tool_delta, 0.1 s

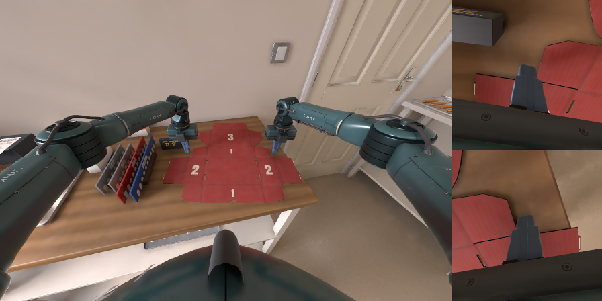R 222 453 503, 1 100 0, 100 -1 0, 0. L -172 446 501, 0 100 0, 100 0 0, 0. Base. Head 0 42. Camera 475, 0 67 74, 100 0 0

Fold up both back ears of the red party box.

R500500499500500500500 L500501500500500500500 B500500500
